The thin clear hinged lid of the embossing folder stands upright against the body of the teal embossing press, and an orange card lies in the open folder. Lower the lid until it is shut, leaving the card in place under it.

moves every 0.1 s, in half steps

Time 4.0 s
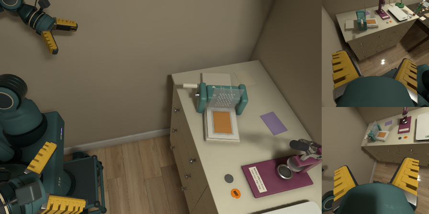C556 R452612285560552561553532421087e339587263 L416632412579556474465506407087e298597397

hold
L515498506499500502500
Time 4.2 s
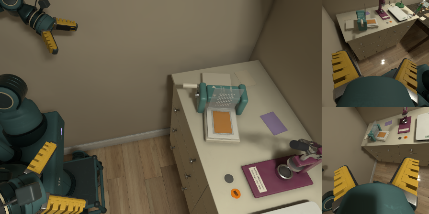C556 R452612285560552561553532421087e339587263 L416632412579556474465506407087e298597397

L537494515501498504500
L566492523502496507500
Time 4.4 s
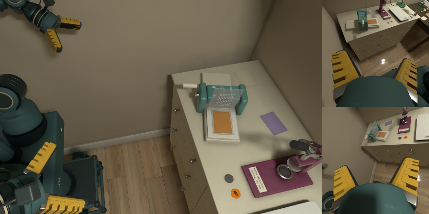C556 R452612285560552561553532421087e339587263 L421631414578557474465505406087e302594398

L589492529504494509500
L603494531505494512500
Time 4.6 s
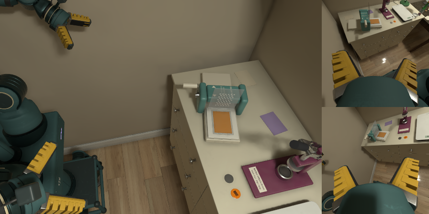C556 R452612285560552561553532421087e339587263 L431630418576561477467505406087e311589401

L610498529507494512500
L611500525507494510500
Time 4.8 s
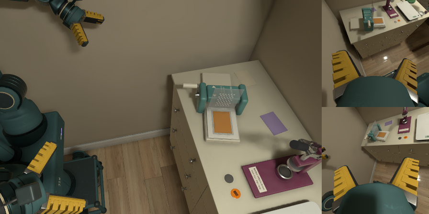C556 R452613285560552561553532421087e339587263 L442630420573565480468506405087e324584404

L609504518506492508460
L612506515507494506460
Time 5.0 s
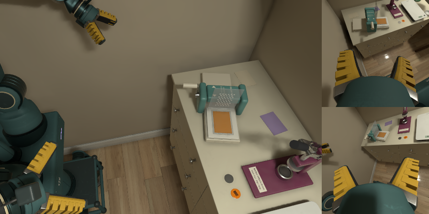C556 R452612285560552561553532421087e339587263 L454630422572568483470507405065e336581407

L611510511509494507463
L609514504509494507500
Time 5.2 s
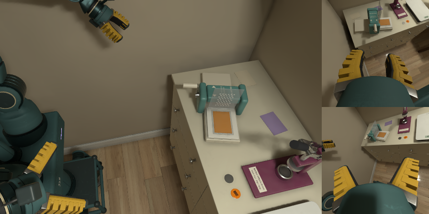C556 R452612285560552561553532421087e339587263 L466632423570570486472509405048e348580411

L610518500509496505500
L609520496510496503500
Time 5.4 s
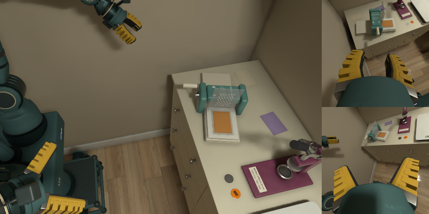C556 R452612285560552561553532421087e339587263 L477634423569572489472511405042e359581414

L610522492510496503500
L610524485512496503500
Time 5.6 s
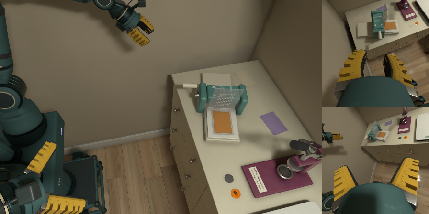C556 R452612285560552561553532421087e339587263 L489636422568573492473514405040e371583416

L605528480512498503500
L603532475510498501500
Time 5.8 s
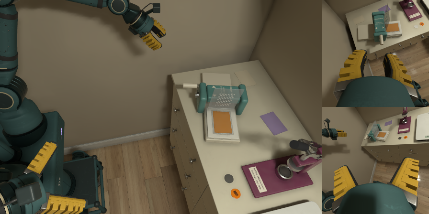C556 R452612285560552561553532421087e339587263 L500639420566575495474517405040e382586416

L601534473510498501500
L600536470510498501500
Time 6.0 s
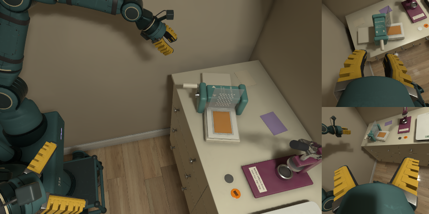C556 R452612285560552561553532421087e339587263 L511643417566575498474520406040e393590414

L600538464511500499500
L597542459511500499500
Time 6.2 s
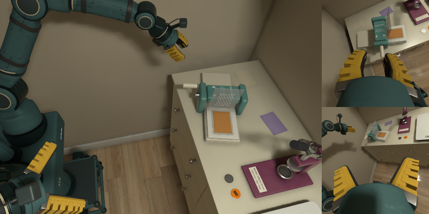C556 R452613285560552561553532421087e339587263 L521648413566575500474524406040e403595411

L591542457511500499500
L589546450511502497500e587554443
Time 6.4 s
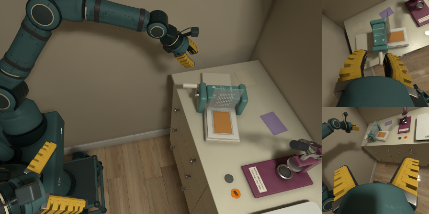C556 R452612285560552561553532421087e339587263 L530652409566575503473527407040e413600407

L588548448511502497500e580560437
L580548446509502496500
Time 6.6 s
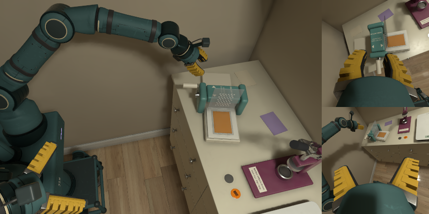C556 R452612285560552561553532421087e339587263 L537656404566575505473530408040e422607400

L571546447509502496500
L554536457507504496500
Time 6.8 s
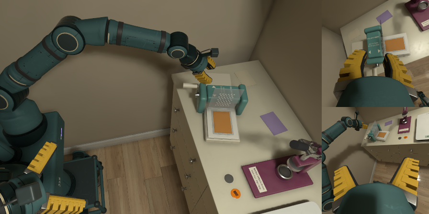C556 R452612285560552561553532421087e339587263 L547663397567574507472533410040e429614395

L535524471
L519512485503500497500
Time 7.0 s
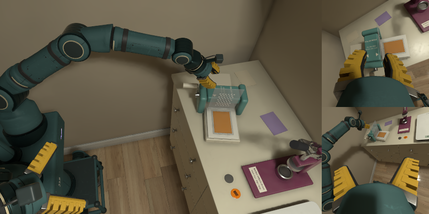C556 R452612285560552561553532421087e339587263 L550665395567574507472534410040e432619392

hold
L502500499
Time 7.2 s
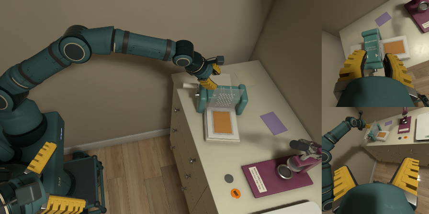C556 R452612285560552561553532421087e339587263 L550665394568573508472535411040e433620391

hold
L500500500
L504508499
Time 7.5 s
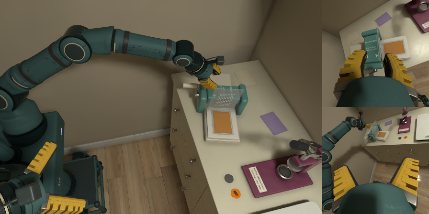C556 R452612285560552561553532421087e339587263 L550665394568573508472535411040e433620391

L512522501
L520536502
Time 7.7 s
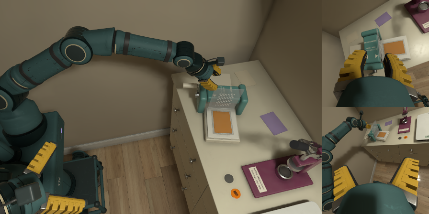C556 R452612285560552561553532421087e339587263 L551667394568573508472535411040e434622391

L524542503
L523544498
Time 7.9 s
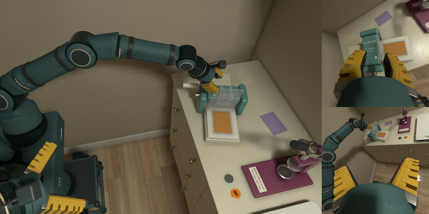C556 R452612285560552561553532421087e339587263 L554671395568573508472535411040e437626391

L523542494501502498500
L521536483501502496500
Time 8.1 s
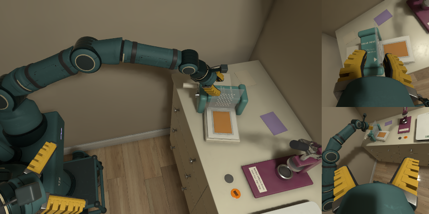C556 R452612285560552561553532421087e339587263 L556676394568573507472535411040e439631390

L515522469502502492500
L507512454503502488500
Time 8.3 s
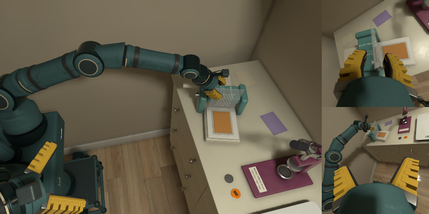C556 R452613285560553561553532421087e339587263 L558679391570571507472536411040e440633388

L500508448501504488500
L497514443501504488500e495480453
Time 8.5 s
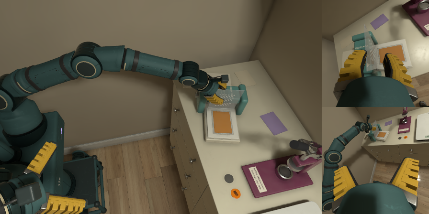C556 R452612285560552561553532421087e339587263 L558679386573568507472538412040e439631385

L499524444503502488500e497490439
L498536441503502488500e498500433
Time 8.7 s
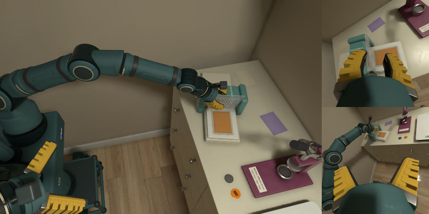C556 R452612285560552561553532421087e339587263 L558681380576565507473541413039e439629379

L498546448503502488500e499510437
L499550454503504488500e500516440
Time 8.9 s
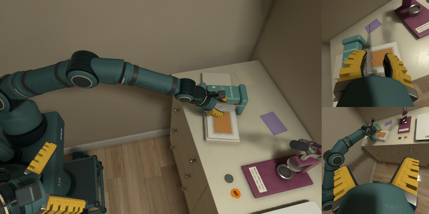C556 R452613285560552561553532421087e339587263 L558686374579561507474542413039e439630372

L499552454503504488500
L497554460503502488500
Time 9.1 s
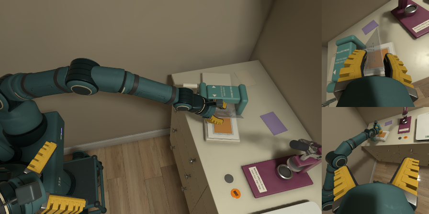C556 R452612285560552561553532421087e339587263 L558692369581558506475545414039e439633366

L499552468503502490500
L500552477503502490500
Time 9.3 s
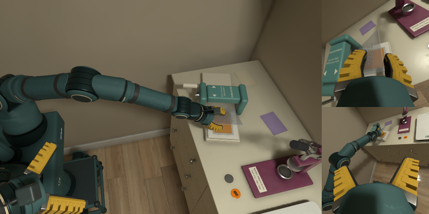C556 R452613285560552561553532421087e339587263 L557697366583555506476546415039e439636362

L501548484503502490500
L501542488
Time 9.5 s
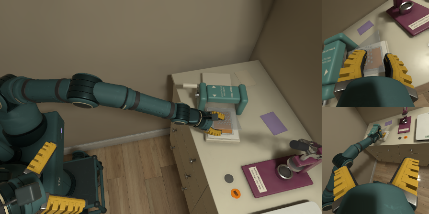C556 R452612285560552561553532421087e339587263 L557702363585552506477548415039e440640359

L501540490501502496500
L499534487e505524491
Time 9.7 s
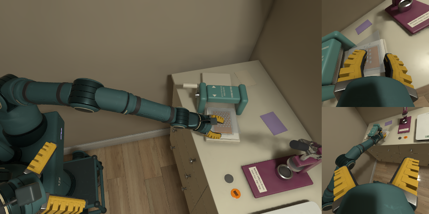C556 R452612285560552561553532421087e339587263 L558706362586551506477548416039e440643357

L499528483e503520490
L498520477501500498500e498516485
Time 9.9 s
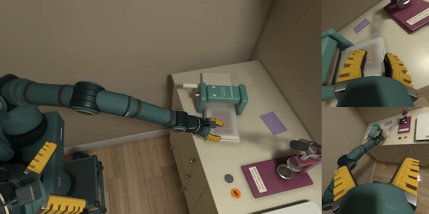C556 R452612285560552561553532421087e339587263 L557709361586550506477549416039e441645356

L499512475
L499506481
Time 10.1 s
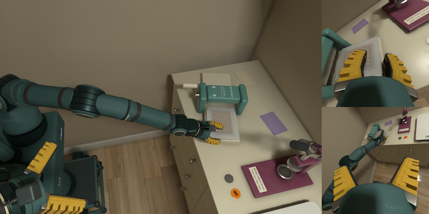C556 R452612285560552561553532421087e339587263 L557711359587550506477549416040e440647354

L500502492
hold
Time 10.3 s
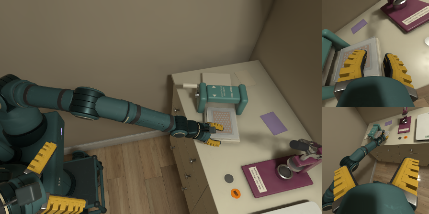C556 R452612285560552561553532421087e339587263 L557711357587550506477549416040e440647353

hold
L498496499
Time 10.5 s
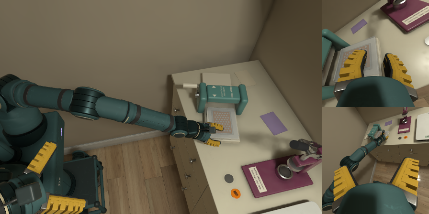C556 R452612285560552561553532421087e339587263 L557711357587550506477549416040e440647353

L490478497499502502500
L478456496498504508540
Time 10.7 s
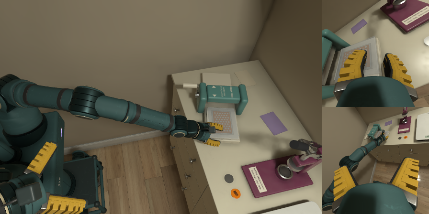C556 R452613285560552561553532421087e339587263 L556710357586550505477549416040e440645353

L463434498497506512540
L450426500496506515540
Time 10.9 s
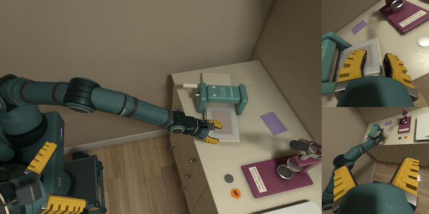C556 R452612285560552561553532421087e339587263 L553703356584554503473547416040e438636356

L441424504495508517540
L436428505495508517540
